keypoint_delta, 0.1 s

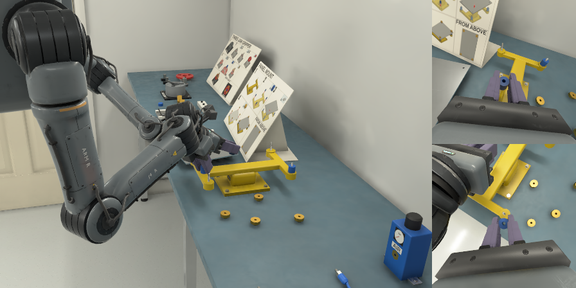R -21 576 1151, 27 87 42, 84 0 -54, 20. L 67 587 1311, 78 44 44, 49 0 -87, 21. Base. Camera 708, 1 40 92, 100 -2 0

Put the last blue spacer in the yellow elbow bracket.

R500500500516500490484500510 L548490515480500539497500501 B500500500
